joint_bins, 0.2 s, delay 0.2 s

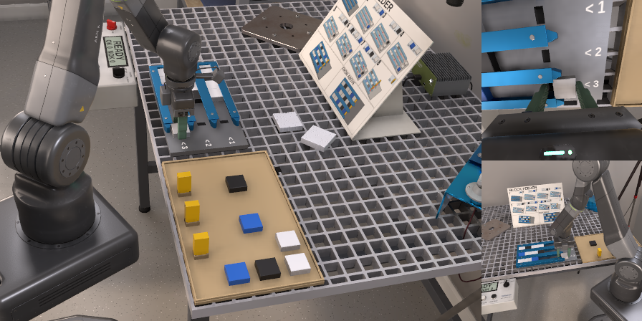R joints -24 35 110 4 32 47, 433 100 892, 3 5 -100, -45 -89 -6, 52. Torso joints 482. Camera -274 -863 1771, 53 56 -63, 76 -65 6

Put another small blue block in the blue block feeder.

123 131 117 145 125 119 120 128
